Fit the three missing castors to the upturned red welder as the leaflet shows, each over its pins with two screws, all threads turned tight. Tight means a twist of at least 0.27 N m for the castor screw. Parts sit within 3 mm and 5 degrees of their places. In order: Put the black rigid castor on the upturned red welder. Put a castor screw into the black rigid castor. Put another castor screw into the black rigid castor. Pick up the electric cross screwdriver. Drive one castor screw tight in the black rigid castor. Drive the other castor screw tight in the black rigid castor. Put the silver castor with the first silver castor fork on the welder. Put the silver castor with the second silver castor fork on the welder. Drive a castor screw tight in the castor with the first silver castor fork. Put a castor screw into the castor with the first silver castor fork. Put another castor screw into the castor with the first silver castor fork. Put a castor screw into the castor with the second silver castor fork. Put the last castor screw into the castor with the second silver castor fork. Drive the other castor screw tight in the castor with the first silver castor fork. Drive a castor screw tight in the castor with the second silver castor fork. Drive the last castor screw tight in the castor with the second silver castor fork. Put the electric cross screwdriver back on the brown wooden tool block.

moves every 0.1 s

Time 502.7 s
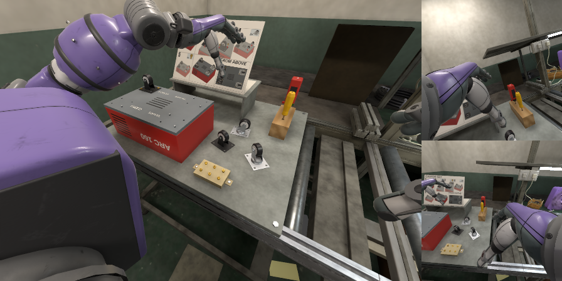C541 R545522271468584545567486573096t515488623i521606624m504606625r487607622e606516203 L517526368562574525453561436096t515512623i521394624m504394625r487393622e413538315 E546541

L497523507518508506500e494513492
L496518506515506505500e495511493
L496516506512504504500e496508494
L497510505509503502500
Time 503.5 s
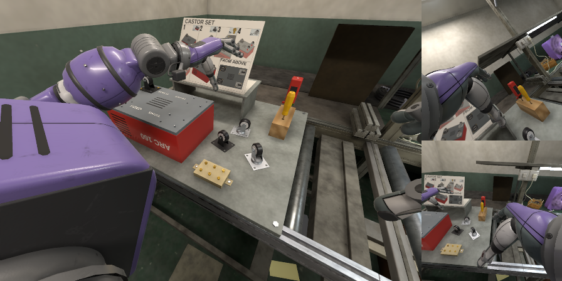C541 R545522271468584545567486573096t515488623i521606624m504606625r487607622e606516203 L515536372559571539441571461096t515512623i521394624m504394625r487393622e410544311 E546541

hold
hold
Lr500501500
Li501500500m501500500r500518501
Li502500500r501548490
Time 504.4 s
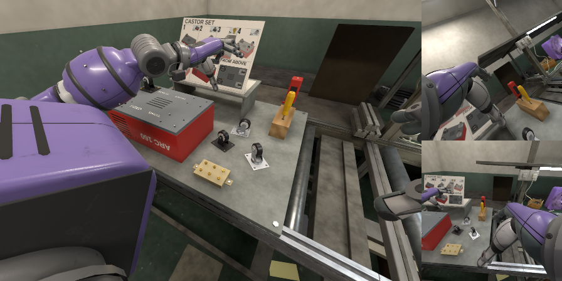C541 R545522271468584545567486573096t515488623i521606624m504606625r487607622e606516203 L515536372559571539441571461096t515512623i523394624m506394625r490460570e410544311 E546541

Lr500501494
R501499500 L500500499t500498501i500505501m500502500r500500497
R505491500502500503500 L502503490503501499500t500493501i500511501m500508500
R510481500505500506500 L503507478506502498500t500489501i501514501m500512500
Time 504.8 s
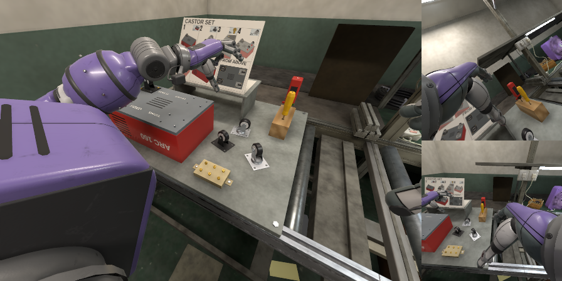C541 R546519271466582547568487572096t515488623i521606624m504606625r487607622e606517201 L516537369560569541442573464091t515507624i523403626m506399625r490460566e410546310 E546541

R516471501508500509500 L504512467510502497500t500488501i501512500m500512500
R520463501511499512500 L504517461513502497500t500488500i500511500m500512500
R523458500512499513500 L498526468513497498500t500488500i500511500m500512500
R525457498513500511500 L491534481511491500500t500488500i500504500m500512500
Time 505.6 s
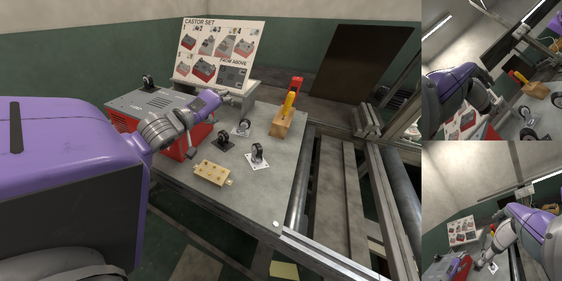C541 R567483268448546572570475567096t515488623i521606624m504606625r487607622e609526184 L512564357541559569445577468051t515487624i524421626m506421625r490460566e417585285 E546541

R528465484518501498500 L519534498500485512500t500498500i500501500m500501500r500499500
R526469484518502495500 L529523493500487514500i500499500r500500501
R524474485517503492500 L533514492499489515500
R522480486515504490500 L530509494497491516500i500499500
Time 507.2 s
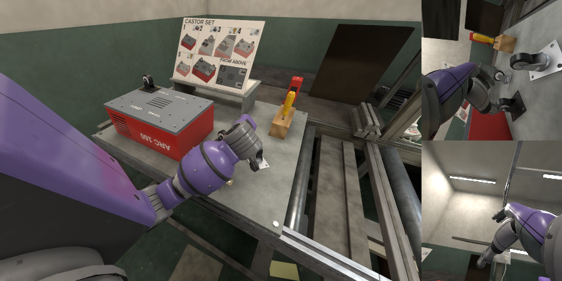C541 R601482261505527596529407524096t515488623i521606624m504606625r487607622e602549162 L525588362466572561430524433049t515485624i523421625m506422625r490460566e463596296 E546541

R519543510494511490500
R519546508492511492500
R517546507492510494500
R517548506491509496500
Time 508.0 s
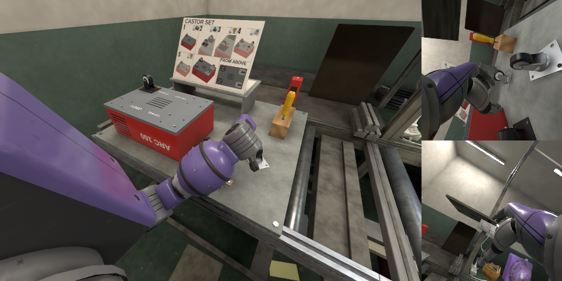C541 R616525264535548581526412541096t515488623i521606624m504606625r487607622e591565154 L525588362467572561430524433049t515485624i523421625m506422625r490460566e463596296 E546541

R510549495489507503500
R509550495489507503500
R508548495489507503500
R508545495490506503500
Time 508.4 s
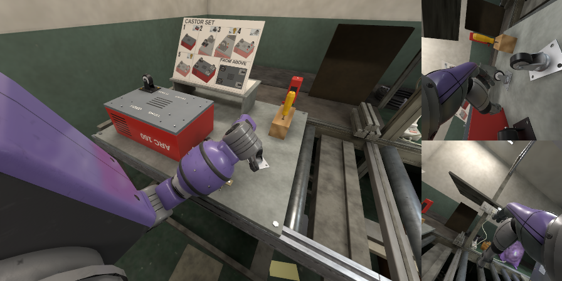C541 R621547261540561568535421551096t515488623i521606624m504606625r487607622e585571150 L525588362467572561430524433049t515485624i523421625m506422625r490460566e463596296 E546541

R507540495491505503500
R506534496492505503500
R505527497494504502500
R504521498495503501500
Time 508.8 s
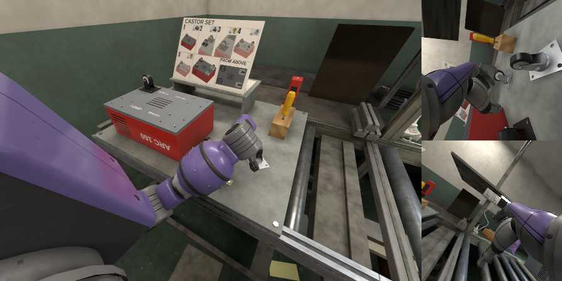C541 R623561259542569559541428556096t515488623i521606624m504606625r487607622e581575149 L525588362467572561430524433049t515485624i523421625m506422625r490460566e463596296 E546541

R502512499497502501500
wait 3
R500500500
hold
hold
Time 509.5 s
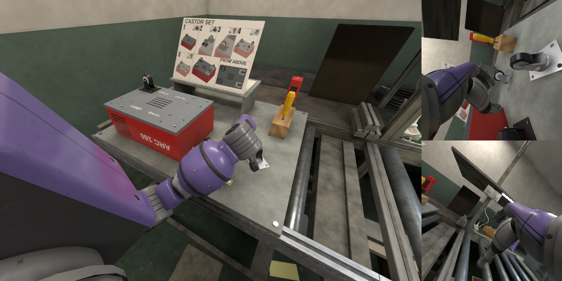C541 R624563259542571557542429557096t515488623i521606624m504606625r487607622e581576150 L525588362467572561430524433049t515485624i523421625m506422625r490460566e463596296 E546541

L494498495500501500500
L487496489499502500500
L480494485499503500500e478501497
L478494483500503500500e474500496
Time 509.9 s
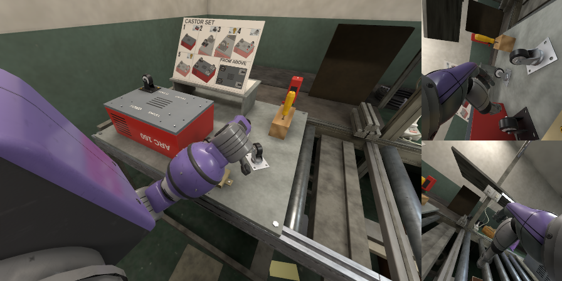C541 R624563259542571557542429557096t515488623i521606624m504606625r487607622e580576150 L519586357469572562427524436049t515485624i523421625m506422625r490460566e458597294 E546541

L479499484500503500500
L483505486500503500500
L487509490499502500500
L491509493499502500500
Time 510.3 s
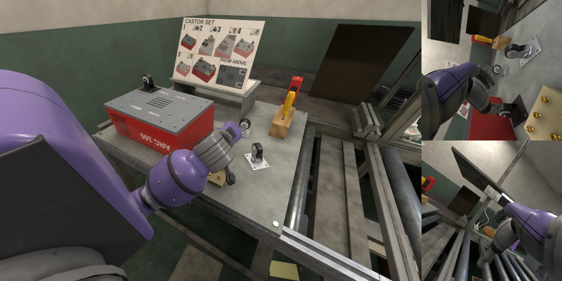C541 R624563259542571557542429557096t515488623i521606624m504606625r487607622e581576150 L512588351472573563425524438049t515485624i523421625m506422625r490460566e447597290 E546541

L496506497
L499502499
hold
hold
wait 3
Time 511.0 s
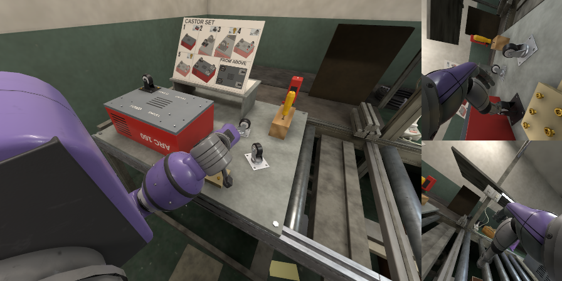C541 R624563259542571557542429557096t515488623i521606624m504606625r487607622e581576150 L511589351472573563424524439049t515485624i523421625m506422625r490460566e445597289 E546541

L495507506501499500500
L490514511
L487518514
L486521516
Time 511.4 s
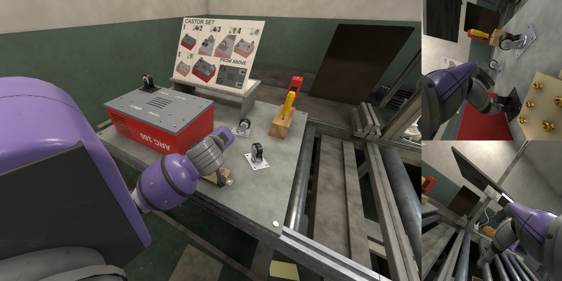C541 R624563259542571557542429557096t515488623i521606624m504606625r487607622e581576150 L507596356471572563425524438049t515485624i523421625m506422625r490460566e440596287 E546541

L488520515
L489518513
L491514510
L494510507
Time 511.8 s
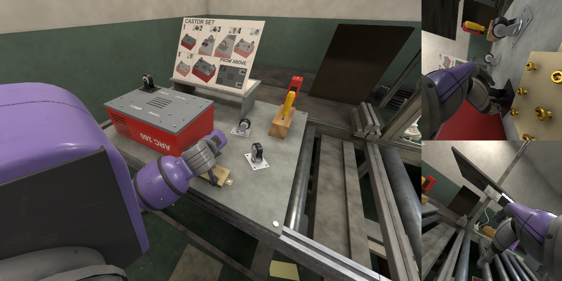C541 R624563259542571557542429557096t515488623i521606624m504606625r487607622e581576150 L502603361471572563425524438049t515485624i523421625m506422625r490460566e434595285 E546541

L497505504
hold
L500500500
hold
Lt500497500i500503500m500503500
Lt500495500i500505500m500505500
Lt500495500i500505500m500505500
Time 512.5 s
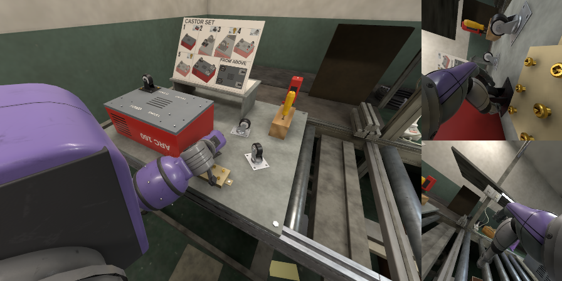C541 R624563259542571557542429557096t515488623i521606624m504606625r487607622e581576150 L502604362472572563425524438044t515483625i523424625m506424625r490460566e433595284 E546541

Lt500495500i500505500m500505500
Lt500496500i500505500m500505500
Lt500496500i500505500m501500500
Lt500496500i500505500m500499500
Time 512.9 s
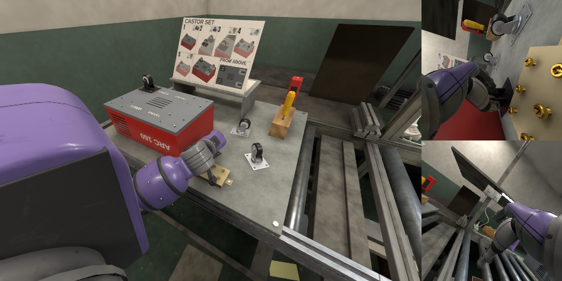C541 R624563259542571557542429557096t515488623i521606624m504606625r487607622e581576150 L502604362472572563425524438034t515478625i523431625m506428626r490460566e433595284 E546541

Lt500501500i500505500
Lt500501500i500505500
Lt500498500i500501500m500501500
Lt501483496i499507498m500508498r500500498
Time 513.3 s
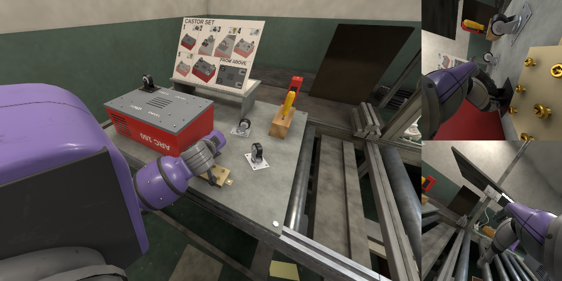C541 R624563259542571557542429557096t515488623i521606624m504606625r487607622e581576150 L502604362472572563425524438032t515478625i524434626m506428626r490460566e433595284 E546541

Lt503469490i498513495m500515495r500500497
Lt504460483i497519492m499519492r500500497
Lt504462484r500500497
Li498520493m499519493r500500497
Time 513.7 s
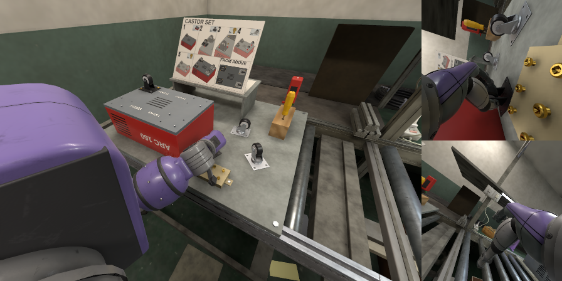C541 R624563259542571557542429557096t515488623i521606624m504606625r487607622e581576150 L502604362471572563425524438027t514474624i522435625m505429625r490460562e433595284 E546541

Lr500500497
Lr500500497
L500498500
L503490500r500499497
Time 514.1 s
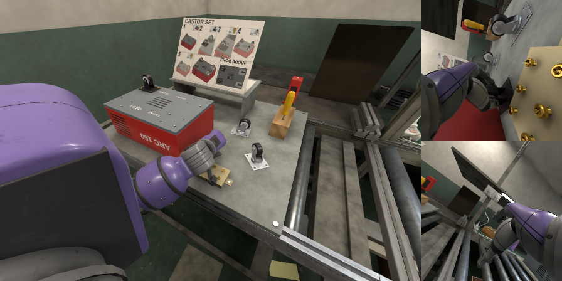C541 R624563259542571557542429557096t515488623i521606624m504606625r487607622e581576150 L502603362471572563425524438026t514474624i525435625m505431625r490460559e433595284 E546541

L509479500
L518471499
L525465499501499500500t506463484r500499499
L521458499500498500500
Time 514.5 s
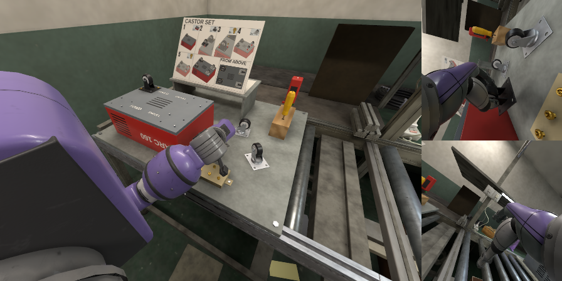C541 R624563259542571557542429557096t515488623i521606624m504606625r487607622e581576150 L510590361471572563426525438026t515474624i525435625m505431625r490458557e442595291 E546541

L512452500500497500500
L505449500500497500500m500517493r500499499
L500448500500496500500
L492450502500496500500e521479530
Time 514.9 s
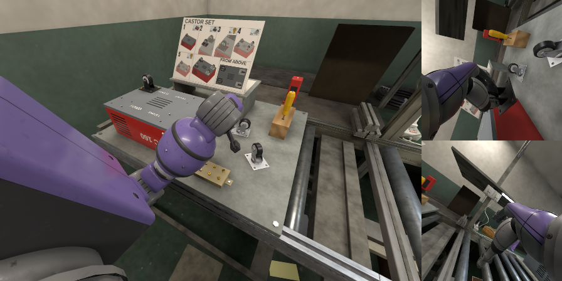C541 R624563259542571557542429557096t515488623i521606624m504606625r487607622e580576150 L511568361468572562429525434026t515474624i525435625m506431625r490457556e457590304 E546541

L484454505500495500500
L472464509500495500500
L462475512500495500500
L455485514500496500500
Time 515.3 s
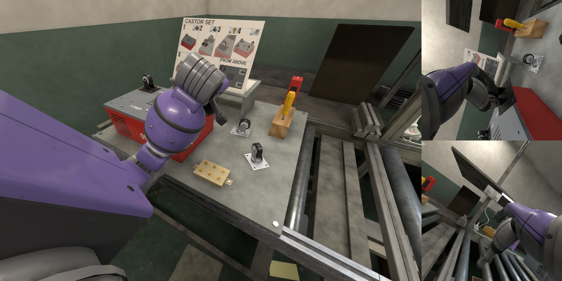C541 R624563259542571557542429557096t515488623i521606624m504606625r487607622e580576149 L498554366463572559434525429026t515474624i525435625m506431625r490457556e457583312 E546541

L453493515500496500500
L452497515500496501500
L452497515501496501500
L452498515501496500500
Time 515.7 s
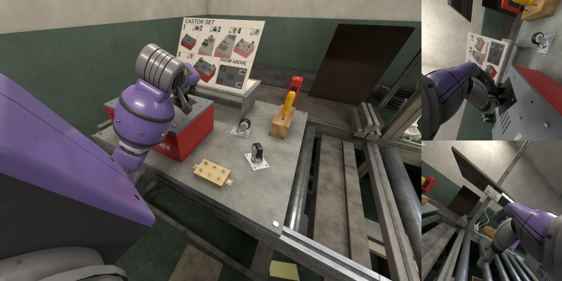C541 R624563259542571557542429557096t515488623i521606624m504606625r487607622e580576149 L476552372460572557438525426026t515474624i525435625m506431625r490457556e444583310 E546541

L451498515500496500500
L453498515500496500500
L452498515500495501500
L451497515500495501500
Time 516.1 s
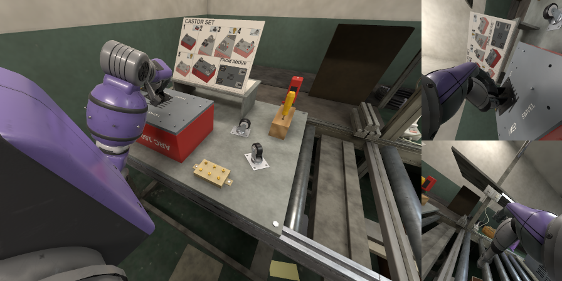C541 R624563259542571557542429557096t515488623i521606624m504606625r487607622e581576149 L455552379456572554443524422026t515474624i525435625m506431625r490457556e436583305 E546541

L453497514500496500500e491500496
L452498515501496500500e493499497
L453498515500496500500
L452497515500496501500
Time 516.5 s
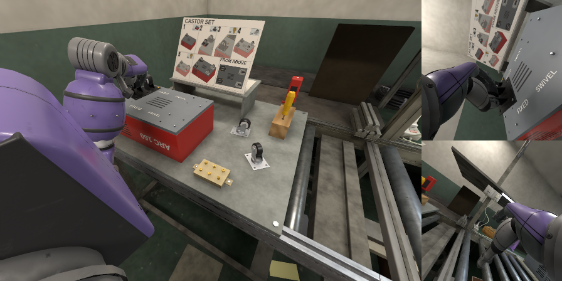C541 R624563259542571557542429557096t515488623i521606624m504606625r487607622e581576149 L433550386454572552447524419026t515474624i525435625m506431625r490457556e432582304 E546541

L452497515501496501500
L455498514501496500500
L458501513500496500500t506463484i496521492
L468509510
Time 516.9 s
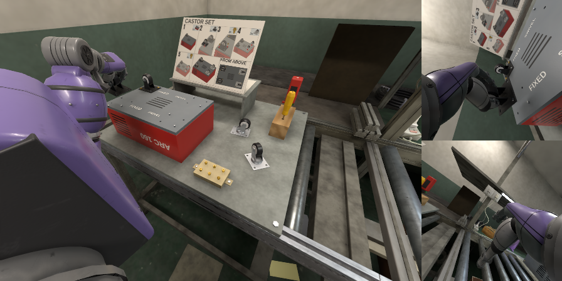C541 R624563259542571557542429557096t515488623i521606624m504606625r487607622e581576149 L414551392451572549452525416026t516474624i524435625m506431625r490457556e427578304 E546541

L480517506500498501500
L490520503
L497518501
L500511500
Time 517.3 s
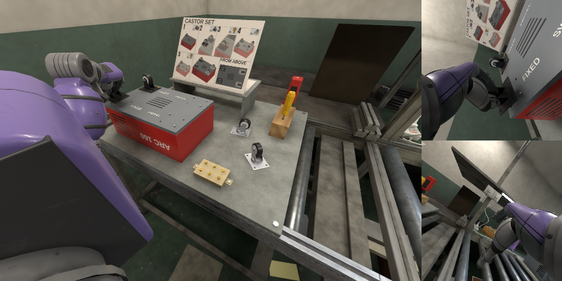C541 R624563259542571557542429557096t515488623i521606624m504606625r487607622e581576149 L410559393450572548453524415026t517474624i524435625m506432625r490457556e428581301 E546541

hold
hold
Lt503462484m500515493
hold
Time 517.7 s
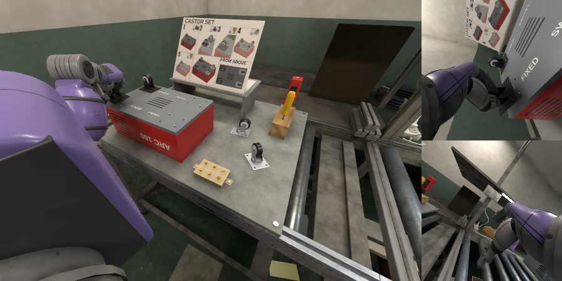C541 R624563259542571557542429557096t515488623i521606624m504606625r487607622e581576149 L410559393450572549453524415026t516474624i524435625m506432625r490457556e428582301 E546541

hold
hold
L502503505496500499500
L504506510492499498500
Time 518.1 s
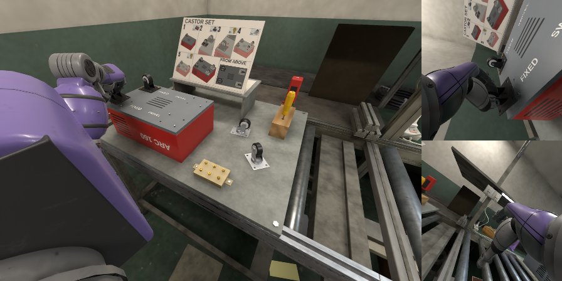C541 R624563259542571557542429557096t515488623i521606624m504606625r487607622e581576150 L411560395451574545453521414026t516474624i524435625m506432625r490457556e428581302 E546541

L504505511492499497500
L503504508494500498500
L502502504497500499500
hold
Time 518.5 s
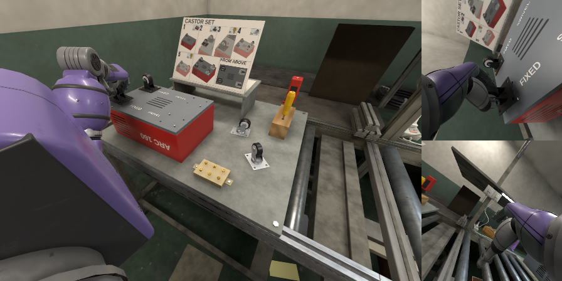C541 R624563259542571557542429557096t515488623i521606624m504606625r487607622e581576149 L412562397452579539454516413026t516474624i524435625m506432625r490457556e427577306 E546541

hold
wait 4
L499500500t503462484m500515494
L499502500499499499500
L499504500499498498500
